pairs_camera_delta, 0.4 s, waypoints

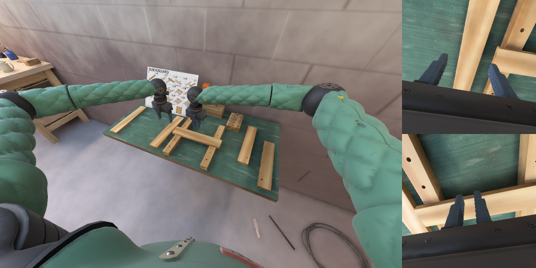R -28 -51 825, 0 70 72, 92 28 -27, 19. L -223 -95 838, -1 69 72, 90 32 -30, 73. Base. Head 11 45. Camera 641, 0 -70 -72

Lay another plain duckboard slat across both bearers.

R: position x=+130 y=-52 z=+43 rotation rx=+0.0 ry=+0.2 rz=-0.1 | L: position x=+2 y=+11 z=+6 rotation rx=-0.1 ry=+0.1 rz=-0.1 | base forward=+0 left=+0 turn_left=+0.0 | head pan=-0.1 tilt=+0.0
